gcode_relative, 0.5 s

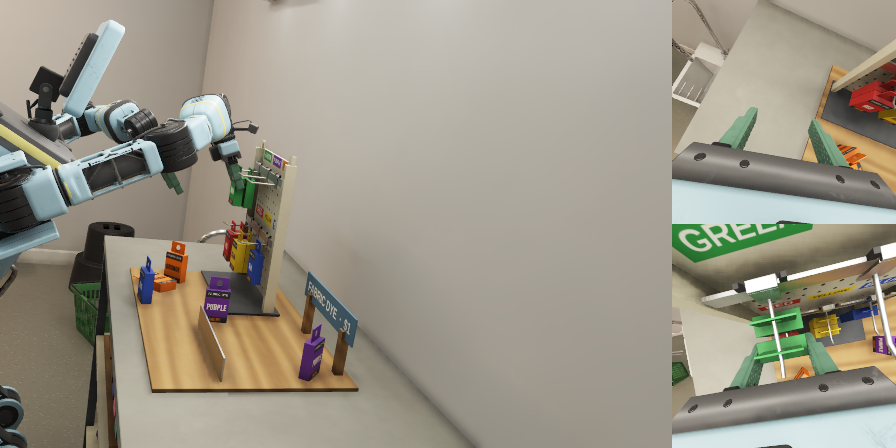R 625 -4 1136, 42 -6 -91, -13 -99 0, 55. L 516 214 1069, 57 3 -82, 5 -100 0, 72. Base. Camera -9 -1672 1420, 49 85 -19, 87 -46 17

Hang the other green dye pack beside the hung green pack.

T1 G91 G1 X4.1 Y-0.7 Z-1.7 A0.0 B0.0 C0.0 S68.0
